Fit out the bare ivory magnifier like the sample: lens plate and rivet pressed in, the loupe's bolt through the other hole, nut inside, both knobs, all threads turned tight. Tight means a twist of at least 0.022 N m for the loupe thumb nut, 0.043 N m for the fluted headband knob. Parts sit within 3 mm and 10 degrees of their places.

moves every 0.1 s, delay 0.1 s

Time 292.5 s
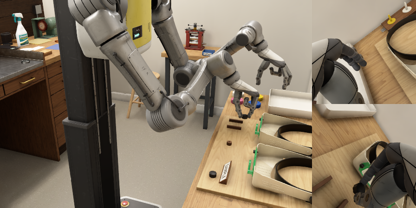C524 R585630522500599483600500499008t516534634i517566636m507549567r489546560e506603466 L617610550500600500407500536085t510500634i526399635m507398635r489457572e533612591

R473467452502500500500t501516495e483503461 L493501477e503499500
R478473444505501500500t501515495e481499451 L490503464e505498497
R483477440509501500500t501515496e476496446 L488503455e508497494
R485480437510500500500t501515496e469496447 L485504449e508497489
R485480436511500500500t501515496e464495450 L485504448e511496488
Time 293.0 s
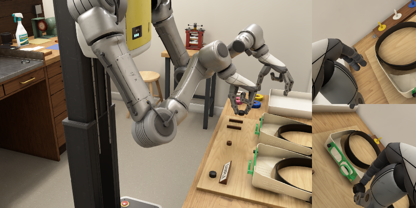C524 R574615496501600493600499499008t516534634i517566636m507549567r489546560e496603443 L613612534500600500407500536085t510500634i526399635m507398635r489457572e534611589

R485480437511500499500t501516495e462492453 L485505449e511495486
R486481438511500499500t501516495e461489455 L486508453e512494488
R486481439510500499500t501515495e461485458 L489516465e508496496
R487481440510501499500t501515496 L494524478499501499500
R489483449509501499500t501515496 L497525491
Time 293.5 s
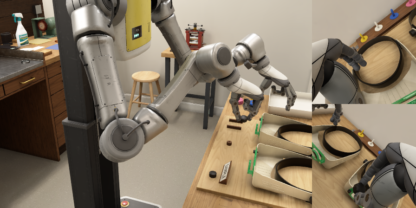C524 R567605464503599513600497499008t516534634i517566636m507549567r489546560e475599419 L607618511500600501407500536085t510500634i526399635m507398635r489457572e539609584

R491487461507500499500t501515496 L498521498
R493490471505500500500t501516495 L499516501
R494492478504500500500t501516495 L499512502
R497495487t501515495 L500506502500500500500
Rt501515496
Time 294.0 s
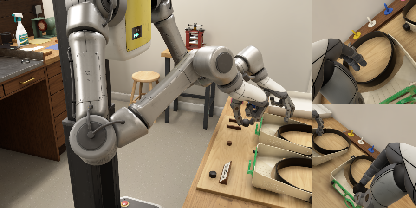C524 R563600446504597524600496498008t516534634i517566636m507549567r489546560e462592407 L606627509500600500407500536085t510500634i526399635m507398635r489457572e535610585

Rt501515496
Rt501515496
Rt501516495
Rt501516495
R499500502t501516495 L499499502
R500500503t501515495
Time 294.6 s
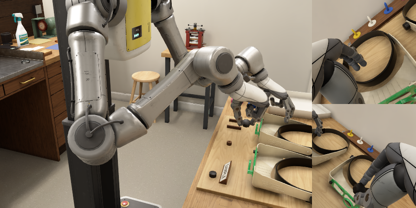C524 R563600446504597524600496498008t516534634i517566636m507549567r489546560e461591406 L606627510500600500407500536085t510500634i526399635m507398635r489457572e535611585

Rt501515495 L500500502
Rt501515496
Rt501515496
R499499501t501515496
Rt501516495 L499502501
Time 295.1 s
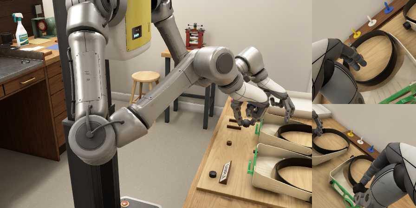C524 R563600446504597524600496498008t516534634i517566636m507549567r489546560e461592406 L607627510500600500407500536085t510500634i526399635m507398635r489457572e535611585

Rt501516495 L499508501t500491501i500505501m500505500r500499499
Rt501516495 L499515501t500499500i500501500m500501500r500499500
Rt501515495 L499520501t500495500i500503500m500503500
Rt501515495 L499520502t500483499i499508500m500508499r500500497
Rt501515496 L499516502t500502500i500499500m500499500r500501500
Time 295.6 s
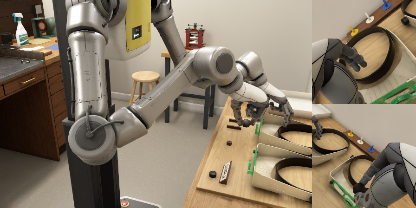C524 R563600446504597524600496498008t516534634i517566636m507549567r489546560e461592406 L607633510500600500407500536079t511496634i526401636m507401635r489456571e533611586

Rt501515496 L499510501m500497500
Rt501515496 L499509501t498511499m500494501r500500502
Rt501516495 L500510501t500499499i500503499m500504501
Rt501516495 Lt501497500i500503500m500505502
Rt501516495 L499508502500500503500t501495500i500504500
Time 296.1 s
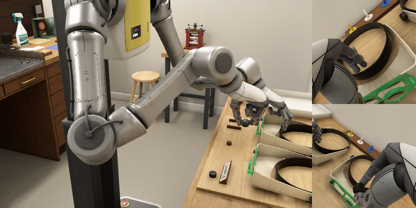C524 R562600446504597524600496498008t516534634i517566636m507549567r489546560e461592407 L607637510503600500407503536077t511497634i525402636m507406633r489457572e531612587

Rt501515495 L498508502t501495500i500505500m500504502
Rt501515495 Lm500505502
Rt501515496 Lt501495500i500505500
Rt501515496 Lt500499500i500505500
Rt501515496 Li500505500
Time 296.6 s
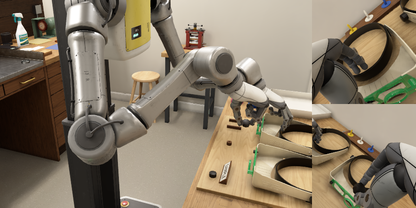C524 R563600446504597524600496498008t516534634i517566636m507549567r489546560e461592407 L607637510503600499407503536066t512491634i525409635m506408633r489456572e531612587

Rt501516495 Li500505500
Rt501516495 Li500505500
Rt501516495 Li500505500
Rt501515495 Li500505500m501499502
Rt501515495 Li500505500
Rt501515496 Li500505500
Rt501515496 Li500505500
